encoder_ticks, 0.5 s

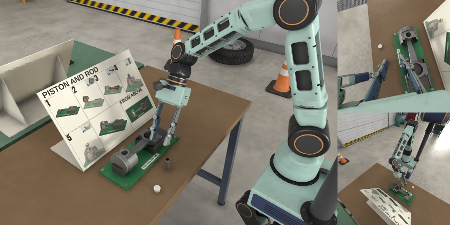R joints -18 14 -11 116 40 57 66, 421 199 116, -6 50 -86, 99 12 0, 42. Torso joints 238. Base. Camera -30 717 728, 50 -62 -60, -78 -63 1
1848,2211,1928,3363,2505,2701,2797,42,238,0,0,2048

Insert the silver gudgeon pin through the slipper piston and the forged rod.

1971,2244,1930,3459,2665,2795,2523,42,238,0,0,2048
